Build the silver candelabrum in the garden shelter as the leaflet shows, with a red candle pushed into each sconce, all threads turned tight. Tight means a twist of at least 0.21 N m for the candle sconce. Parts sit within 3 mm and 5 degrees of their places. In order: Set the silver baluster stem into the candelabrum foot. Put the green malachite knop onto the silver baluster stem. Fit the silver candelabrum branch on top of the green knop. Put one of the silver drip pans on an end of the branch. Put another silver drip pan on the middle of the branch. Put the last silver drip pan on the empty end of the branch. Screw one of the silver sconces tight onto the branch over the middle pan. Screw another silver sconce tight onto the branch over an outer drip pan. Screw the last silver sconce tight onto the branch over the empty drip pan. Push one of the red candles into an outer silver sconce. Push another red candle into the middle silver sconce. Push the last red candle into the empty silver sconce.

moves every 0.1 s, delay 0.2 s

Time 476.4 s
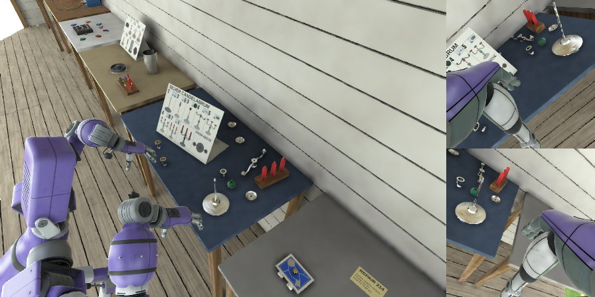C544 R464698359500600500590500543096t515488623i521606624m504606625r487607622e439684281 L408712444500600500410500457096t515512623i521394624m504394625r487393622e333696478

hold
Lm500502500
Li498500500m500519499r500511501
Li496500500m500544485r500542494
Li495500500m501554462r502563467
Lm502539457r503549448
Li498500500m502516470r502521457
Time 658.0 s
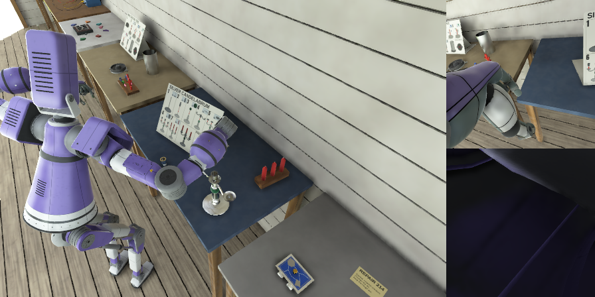C544 R475708443500600501402500519025t515526625i524566626m506566626r490540566e455675388 L318695547533594489465501406037t515489624i515418625m506456574r490460566e228652492

R501501499500543500500t503527491i498487495m499488494
R500500499500552500500t503525491r500500497e475516468
R500500500500555500500t504527491i497485495m500485494r500500497
R500500500501556500500e467514467
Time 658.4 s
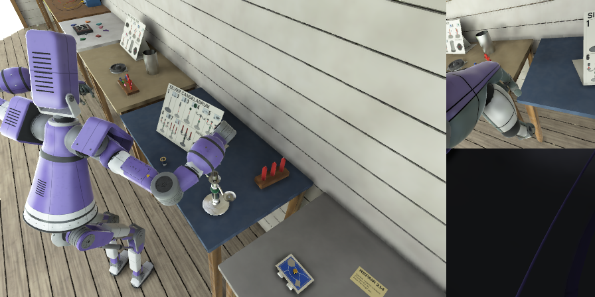C544 R475708443501600500415501552022t514528624i524565626m506566625r490540563e451679382 L318695548533594489465501406037t515489624i515418625m506456574r490460566e228652492

R501499499501555500500t504527490i498484495r500500497
R501499499501555500500t504526490i498485495m500486494
R501500499501556500500t503525491r500501497
R500500499501557500500t503523492i497486496m499487495e475496481
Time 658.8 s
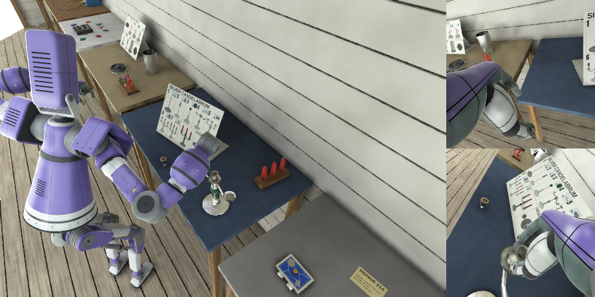C544 R475708443500600499480501598022t515528624i524565625m506565625r490540560e438685369 L317695548533594489465501406037t515489624i515418625m506456574r490460566e227652492

R500500499500557500500r500501498e486495490
R500500500500555499500t503522493i497487496m499488495r500501499e499501499
R501500500500556499500t503521493r500501499
R501500499500556500500t503520494r500501499
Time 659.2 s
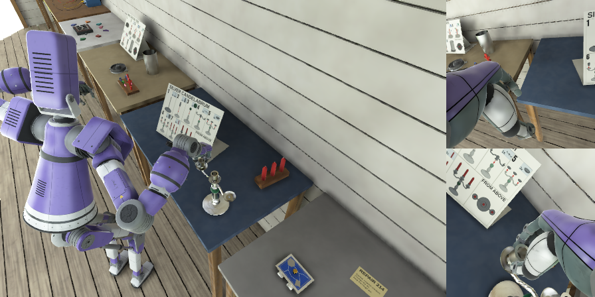C544 R475708443499600499558501581022t515528624i524565626m506566625r490541557e429685362 L317696547533594489465501406037t515489624i515418625m506456574r490460566e228652492

R501500499500556500500t502520494i498487496m500489496
R501500500500554500500
R501500500500548499500
R500499499500529499500
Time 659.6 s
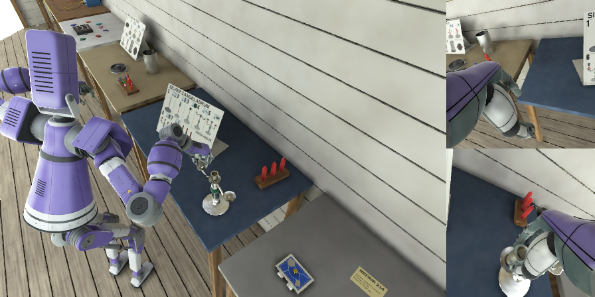C544 R475708443499600500599501511022t516527624i524565626m506565625r490543556e438681368 L317695548533594489465501406037t515489624i515418625m506456574r490460566e228652492

R500499499499511500500
hold
R500500500500500500500
Rt502521494i498489497m500491496
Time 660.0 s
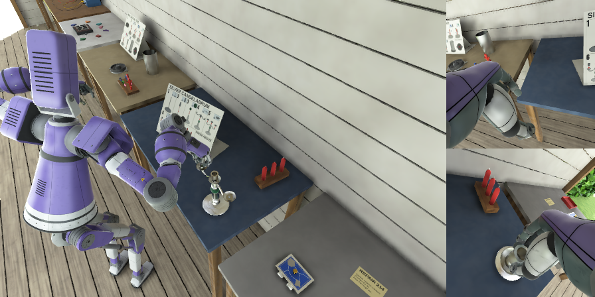C544 R475708443500600500594500466022t515527624i524564626m506564625r490543556e448677378 L318695548533594489465501406037t515489624i515418625m506456574r490460566e228652492

hold
Rt502515496i498492498m500493498
R500500499500499501500t500505499i499497499m500497499
R500500499500494501500t500499500i500501500m499500500
R500500499500476500500t500499500i500501500m500501500e483503480
R500500499500456500500t500499500i500502500m500502500
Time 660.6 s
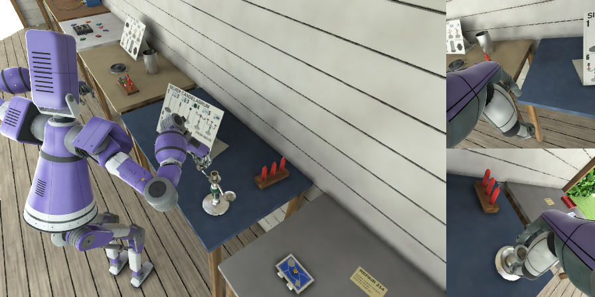C544 R475708443500600500594500467024t515526624i524564626m507565626r490543556e448677378 L318695548533594489465501406037t515489624i515418625m506456574r490460566e228652492

R499500499500446500500t500499500i500502500m500503500
R499500500501445500500t500495500i500506500m500506500r500499502
R500500500501445500500t500493500i500510499m500508500r500499505e470514480
R501499500501445499500t500495500r500499505
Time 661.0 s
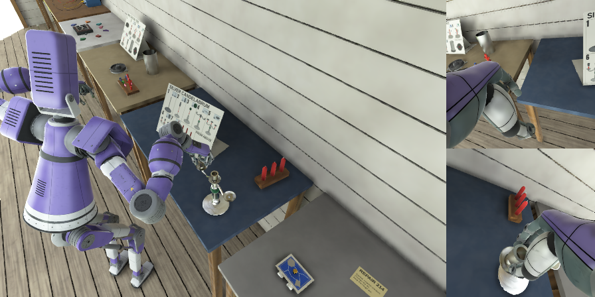C544 R475708443499600499598501521028t515524625i524568626m506567626r490543556e436682367 L317695547533594489465501406037t515489624i515418625m506456574r490460566e228652492

R501499500501444500500i500504500r500499506
R500500500501444500500i500499500r500499505
R500500501501444500500r500499504
R501500501501445500500
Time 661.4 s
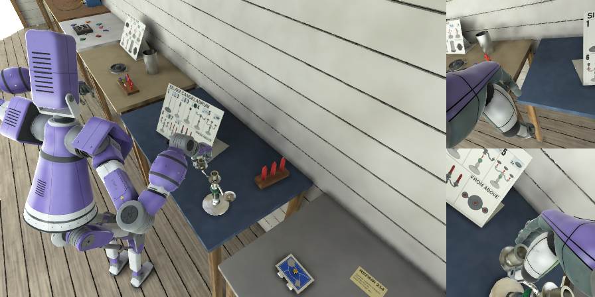C544 R475708442500600498551501586043t515518625i524577625m506575626r490541561e429687362 L317695547533594489465501406037t515489624i515418625m506456574r490460566e228652492

R501500500500445500500r500500501
R500500500500445500500r500500501
R500500501499444500500e532481530
R500500501499446500500
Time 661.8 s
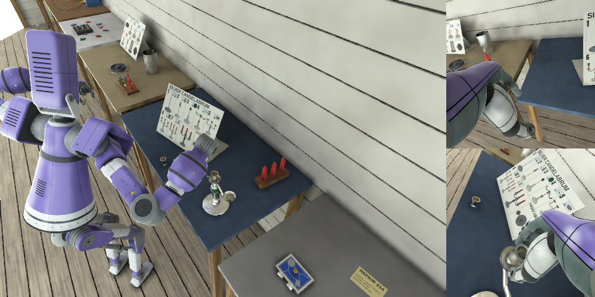C544 R475708443500600500471500596042t515518625i524575625m506575626r490540565e439686370 L318695547533594489465501406037t515489624i515418625m506456574r490460566e228652492

R500501500499446500500
R500501500499449500500
R500500500499468500500
hold
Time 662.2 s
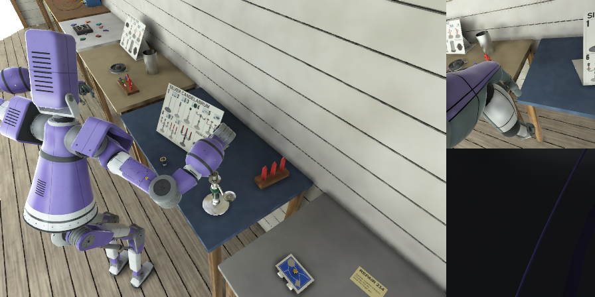C544 R475708443500600501410500544042t515518625i524575625m506575626r490540566e452678384 L318695548533594489465501406037t515489624i515418625m506456574r490460566e227652492

hold
hold
Rt500504500i500497500m500496500
Rt500509500i500492500m500491500
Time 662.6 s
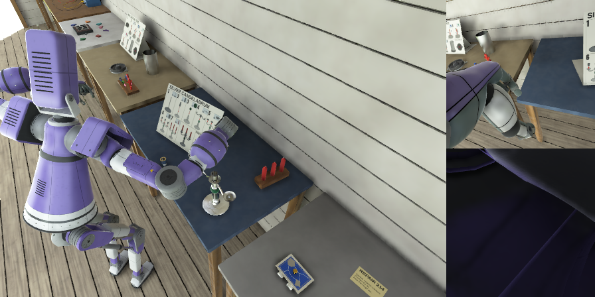C544 R475708443500600501401500517042t515518625i524575625m506575626r490540566e455676389 L318695547533594489465501406037t515489624i515418625m506456574r490460566e227652492

R500500500500501500500t500513500i500488500m500488500
R499500500500502500500t500504499i499498500m500498499
R500500500500504500500t501511497i499496499m500494497r500500498
R500500500500509500500t502521493i498492497m499490495r500500497
